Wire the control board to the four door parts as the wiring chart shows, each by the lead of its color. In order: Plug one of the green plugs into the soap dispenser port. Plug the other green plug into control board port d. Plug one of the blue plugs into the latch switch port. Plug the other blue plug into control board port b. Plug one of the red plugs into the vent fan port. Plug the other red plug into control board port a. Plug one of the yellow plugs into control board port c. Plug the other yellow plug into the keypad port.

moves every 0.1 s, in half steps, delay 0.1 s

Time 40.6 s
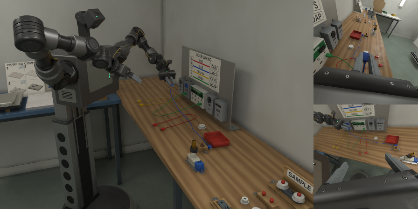C520 R468591587553561559572505431110e389526504 L522632700529538412405498468017e461563785

L486514605492460508500
L491516596494460508500
L494518589496460509500
L498520584498462510500
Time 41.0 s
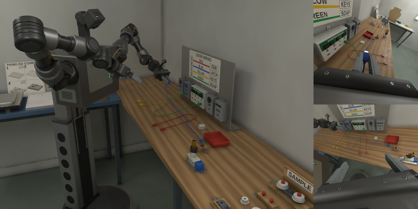C520 R468591587553561559572505431110e389527504 L519634720550536421418491444017e449556785

L500522581500462511500
L502524575500462511500
L504526571502460510500
L505528568504460511500
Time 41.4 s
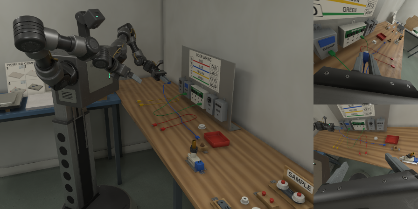C520 R468591587553561559572505431110e389527504 L519639737567540437437485424017e443555786

L508530562505460509500
L510532557505460509500
L513534554505460509500e493514506
L515534550507462510500
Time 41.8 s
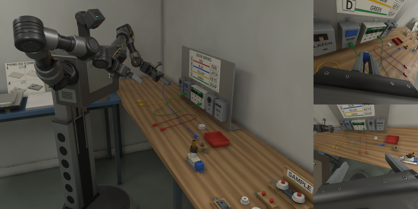C520 R468591587553561559572505431110e389527504 L520645749579546458461484409017e440556786

L516534548509462508500
L516534544509460508500
L516532542509460508500
L517530540509460508500
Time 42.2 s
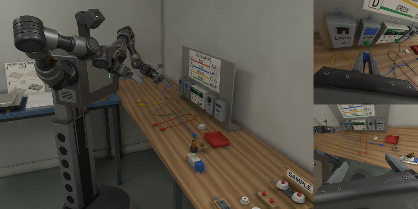C520 R468591587553561559572505431110e389527504 L524652759584552483488488401017e442560787

L518528538510462507500
L517526536510462507500
L519526537511462505500
L521524536511464505500
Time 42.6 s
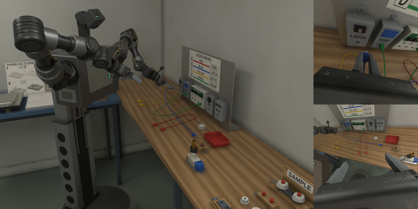C520 R468591587553561559572505431110e389527504 L527658767582557509515494401017e447564788

L525524533511468505500
L530522526507480503500
L532520521
L522512514500498500500
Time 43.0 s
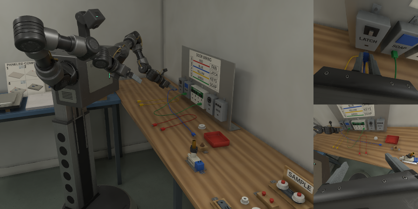C520 R468591587553561559572505431110e389527504 L533663773577558527533501406017e455570787

hold
hold
hold
hold
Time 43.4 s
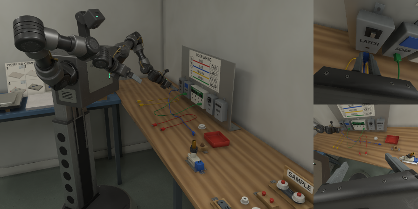C520 R468591587553561559572505431110e389527504 L534664774577558528533500406017e457571787

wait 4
L499500502
hold
hold
hold
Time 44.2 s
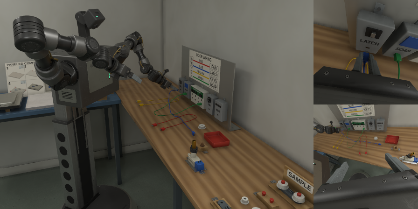C520 R468591587553561559572505431110e389527504 L534664774577558527533500406017e457571787

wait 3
L509500500
L519500502
L523500503
L519500506
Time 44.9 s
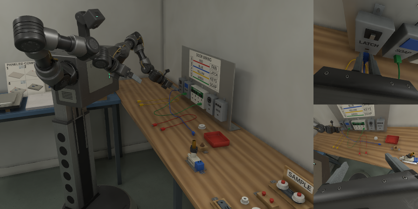C520 R468591587553561559572505431110e389527504 L537664775577558528533501406017e457571787

L517502505
L519502506
L523504508
L526506509
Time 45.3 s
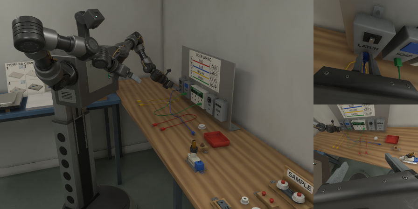C520 R468591586553561559572504431110e389527504 L539664775577558527533501406017e458571787

hold
L513504506
L505500504
L497498501
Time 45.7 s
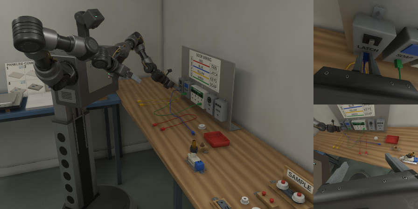C520 R468591586553561559572504431110e389527504 L540664776577558527533500406017e459572787

L496498500
hold
hold
L496498500
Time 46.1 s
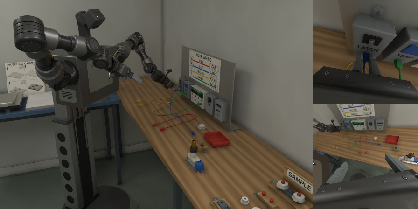C520 R468591587553561559572505431110e389527504 L540664776577558527533500406017e459571787

R500500500
hold
L496498500500500500517
hold
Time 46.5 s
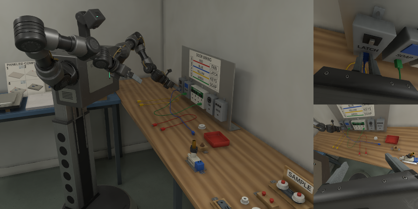C520 R469591587553561559572505431110e389527504 L540664776577558527533500406017e459571787

hold
hold
R498500499 L501500498
hold
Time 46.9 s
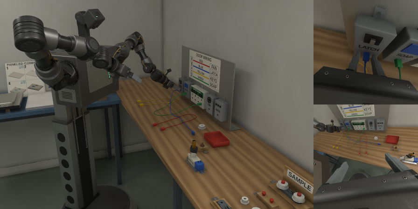C520 R468591587553561559572505431110e389527504 L539664776577558527533500406034e458571787

L496490494
L484470486
L478454471502506505495e464472502
L479450447506518511500
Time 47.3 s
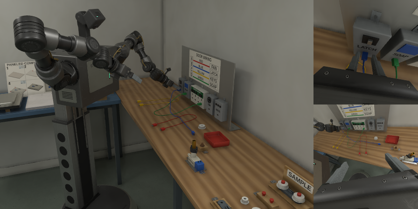C520 R468591587553561559572505431110e389527504 L538660774577558527533500406034e457569787

L494458425508528517500
L511476411508532521500
L524494401506532522500
L529504395504534521500
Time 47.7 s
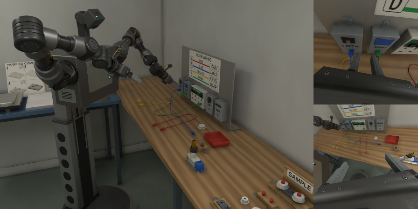C520 R468591587553561559572504431110e389527504 L537653758574566516514508401029e454563787

L526506391502534521500
L524504386500534520500
L519502382497534516500
L517502381495536515500
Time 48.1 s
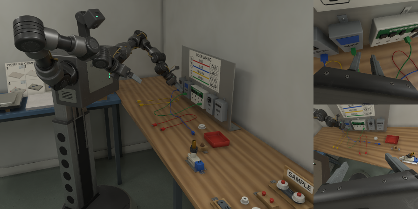C520 R468591587553561559572504431110e389527504 L543654736566575500489509401029e466568784

L516504378494536513500
L516502378494536513500
L516502378493534510500
L514500377490534507500
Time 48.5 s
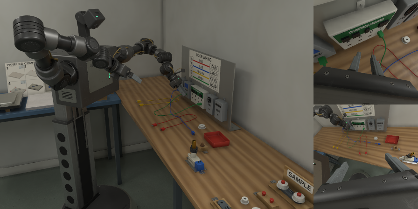C520 R468591587553561559572505431110e389527504 L547654712557580482464504407029e479581780

L512500379489534504500
L512498379488534503500e559548454
L511498376488536501500e560544448
L511498380487534499500e553548445
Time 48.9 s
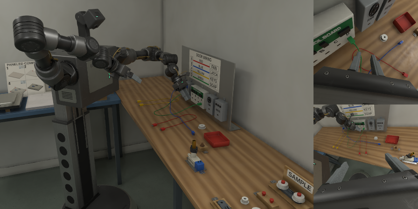C520 R468591587553561559572505431110e389527504 L549655687547580463443496418029e492594771

L508502377486536498500e547550447
L508506377485534495500
L506508378486534492500
L502512381485534489500
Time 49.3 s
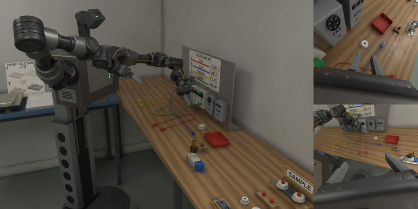C520 R468591587553561559572505431110e389527504 L552655662538575445425490435029e503603760

L495526391484536486500
L485546410485534485500
L475566432487532485500
L473576457488530484500
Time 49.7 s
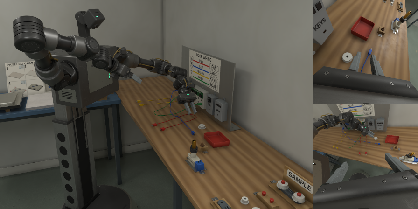C520 R468591586553561559572505431110e389527504 L550662641529566430410493456029e508615749

L478572471489526484500
L491554476490518487500
L497530481495510491500
L500514491497504497500
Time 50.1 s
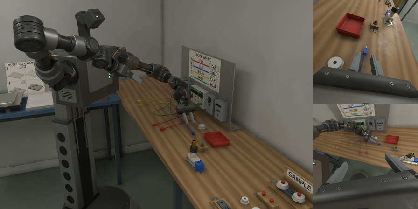C520 R468591587553561559572505431110e389527504 L547675635523558422404499471029e505625746

hold
hold
hold
hold
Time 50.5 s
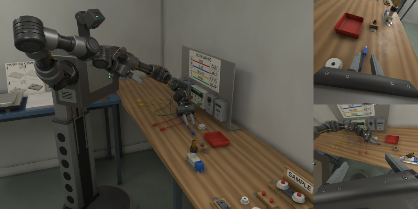C520 R468591587553561559572505431110e389527504 L547675634522557421404499472029e505626745

L504510482500502500500
L509520465
L510526458
L509526465
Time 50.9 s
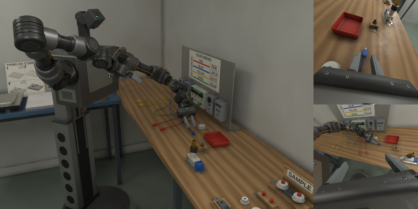C520 R468591587553561559572505431110e389527504 L548678630522557421404499473029e506628742

L507526475
L505524485
L501514494
L499506497
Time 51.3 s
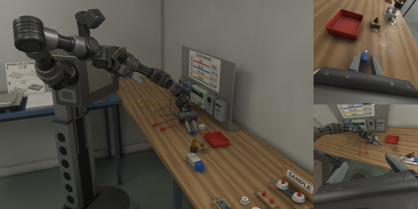C520 R468591587553561559572505431110e389527504 L549683625522557421404499473029e507632736

hold
L500500500500500500471
hold
hold
hold
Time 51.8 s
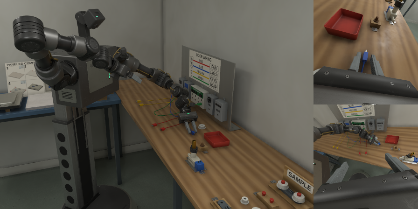C520 R468591587553561559572505431110e389527504 L549683625522557421404499473021e507633735

hold
hold
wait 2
L499476502
L501452503
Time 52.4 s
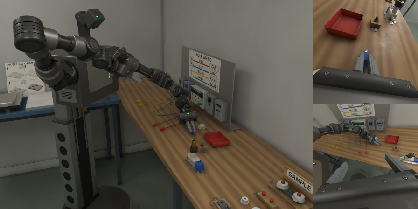C520 R468591587553561559572505431110e389527504 L549683625522558421404499473012e507633735

L502430505489492504500
L503424508480484511500
L503422512474480515500
L506420516472478514500
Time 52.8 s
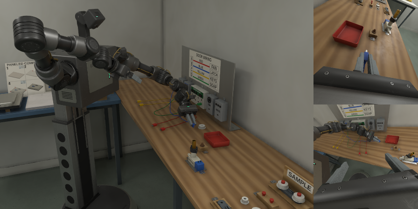C520 R468591587553561559572505431110e389527504 L550669626525552418406493466012e507629739

L506422520470478513500
L507424523470476513500
L506428531472476514500
L505432537472478514500
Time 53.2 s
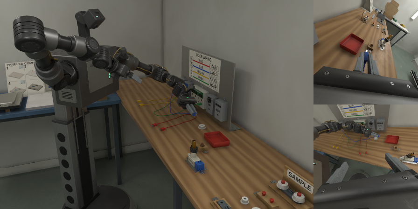C520 R468591587553561559572505431110e389527504 L551654630534538414414476455012e503627747

L505440548472478514500
L504448556472478514500
L502460564472478514500
L503468569470478513500
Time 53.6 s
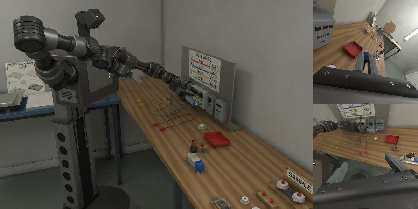C520 R468591587553561559572505431110e389527504 L552642641545525414425458449012e497623757

L502478571472476514500
L503482573472476514500
L503488573472476514500
L502494575472478514500e469464536
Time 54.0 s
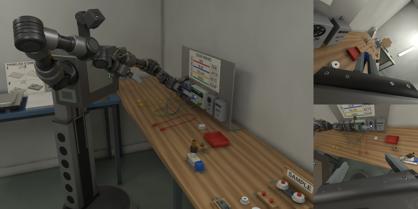C520 R468591587553561559572505431110e389527504 L552637655557514419439441447012e488618767

L500496574472478514500
L500500574472476514500
L500502574472476514500
L502506575471476516500
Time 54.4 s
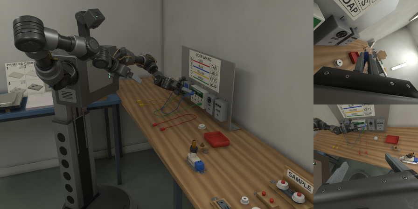C520 R468591587553561559572505431110e389527504 L552637670568505427453426452012e482611774

L500508574472476514500
L500512574472476514500
L498514574472476514500
L498520574471476516500
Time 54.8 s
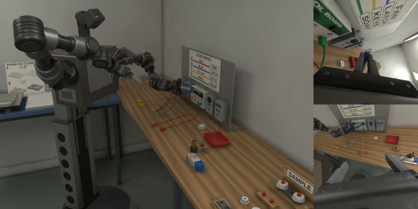C520 R468591587553561559572505431110e389527504 L552638686578499438468413462012e478607777

L497526571473476517500
L498532569474476515500
L498540565472476514500
L498546558472476514500
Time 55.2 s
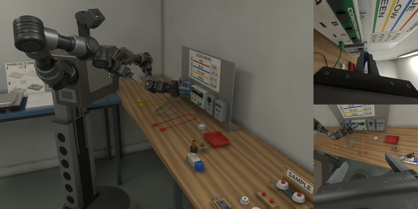C520 R468591587553561559572505431110e389526504 L551643700588497452483404476012e475607779

L503552552473476517500
L508556547473476517500
L515562541477478514500
L518564534482482512500
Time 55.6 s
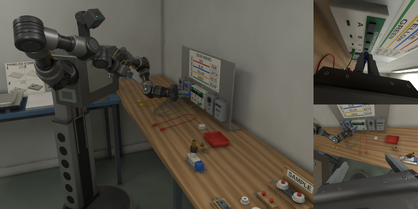C520 R468591587553561559572505431110e389526504 L552654710594499467496400493012e470616778

L520556524489490506500
L518546514497496503500
L511526505
hold
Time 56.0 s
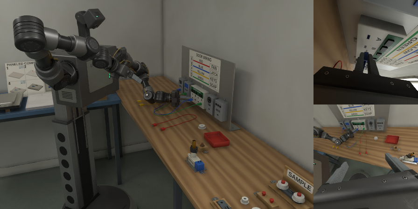C520 R468591587553561559572505431110e389526504 L556664715596500473500400500012e467625775

L498502499
hold
hold
hold
L510498502
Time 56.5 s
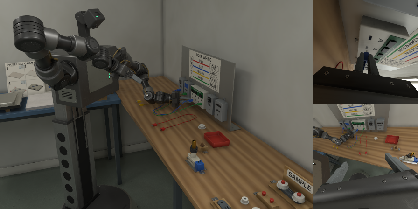C520 R468591587553561559572505431110e389526504 L556665715596500473500400499012e467626775

L519498506
L523498508
L521500507
hold
